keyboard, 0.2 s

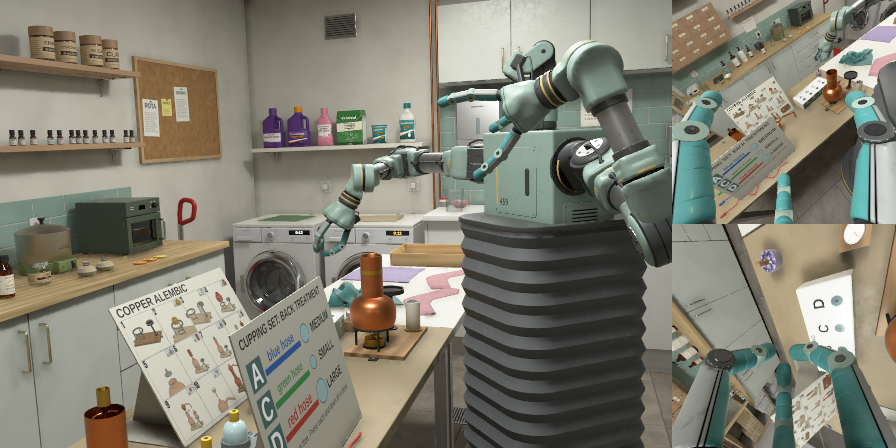R -57 308 1872, -54 84 5, 36 28 -89, 18, tips 0 -19 145, 13 8 144, -14 8 144. L 251 -1 1218, -66 40 64, 65 -14 75, 142, tips 0 82 147, 71 -41 147, -71 -41 147. Base. Camera 569, -1 13 99, 100 4 0

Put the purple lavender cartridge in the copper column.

R> a22 f28 w31 k5 e9 l4 z12
